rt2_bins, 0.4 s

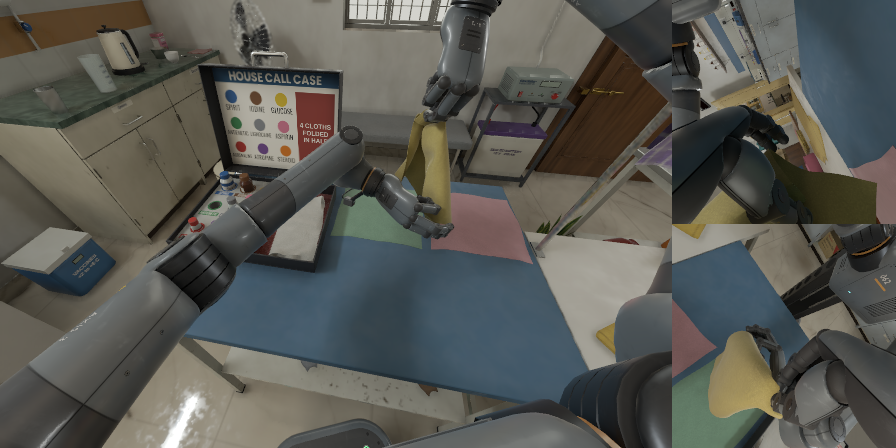R 537 -279 343, 45 9 -89, -88 24 -42, 0, tips 18 40 122, 24 55 125, 6 52 123, -14 43 56. L 473 -304 142, -2 -95 -32, 100 -2 -1, 77, tips 16 0 124, 28 -93 125, 6 -93 125, -13 -40 66. Base. Head -11 46. Camera 129 -16 519, 68 -14 -72, -20 -98 0

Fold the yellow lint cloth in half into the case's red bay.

0 128 128 128 128 128 128 255 128 128 128 128 128 128 128 128 128 128 128 128 128 128 128 128 128 126 51 128 128 128 128 128 128 128 128 128 128 128 128 128 128 128 128 128
